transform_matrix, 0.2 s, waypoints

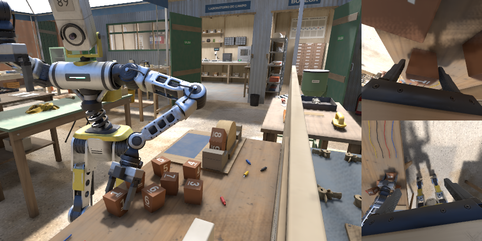R 427 9 409, 0 0 -100, 0 -100 0, 110. L 396 287 29, 52 -18 -84, 33 94 1, 82. Base. Camera 979 633 507, -93 -20 -30, -20 98 -1
right matrix: 1.000 0.001 0.000 0.427 0.001 -1.000 0.000 0.009 0.000 0.000 -1.000 0.409; gripper: 0.110
left matrix: -0.788 0.334 0.517 0.396 0.283 0.943 -0.178 0.287 -0.547 0.006 -0.837 0.029; gripper: 0.082
base: 0.000 0.000 0.000

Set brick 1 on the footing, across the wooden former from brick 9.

right matrix: 1.000 0.000 0.000 0.427 0.000 -1.000 0.000 0.008 0.000 0.000 -1.000 0.409
left matrix: -0.788 0.333 0.517 0.396 0.283 0.943 -0.177 0.287 -0.546 0.007 -0.838 0.028
